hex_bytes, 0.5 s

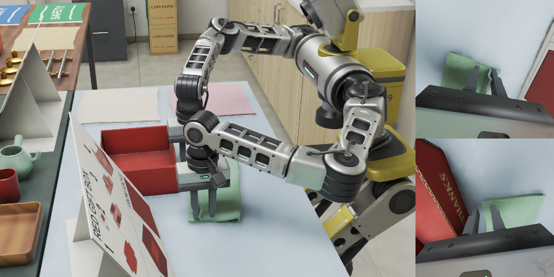R -46 715 1194, 0 100 1, 99 0 16, 25. L -13 717 984, 1 100 0, -99 1 -16, 25. Base. Camera 739, 0 48 88, 100 1 0

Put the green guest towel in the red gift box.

89387E69B8047F77FEA797F18AE6DC7D77FF81B7ED800800800
